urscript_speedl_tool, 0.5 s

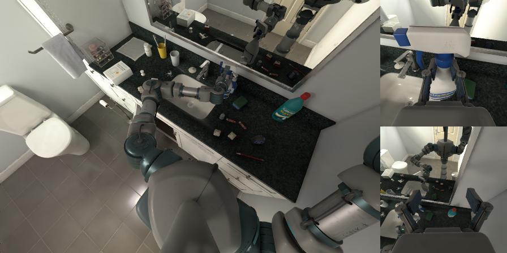R 468 59 412, 44 41 80, 89 -8 -45, 96. L 216 588 579, 41 27 87, 91 0 -42, 30. Base. Head 35 66. Camera 1764, 0 92 40, 100 0 0

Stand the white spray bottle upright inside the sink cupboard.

speedl(in_tool([0.000, -0.001, 0.000, 0.00, 0.00, 0.00]), a=5) # right
rq_move(0) # right
speedl(in_tool([0.008, -0.245, -0.028, 0.09, 0.00, -0.03]), a=5) # left
rq_move(255) # left
set_base([0.000, 0.000, 0.000])
set_head([0.00, 0.00])
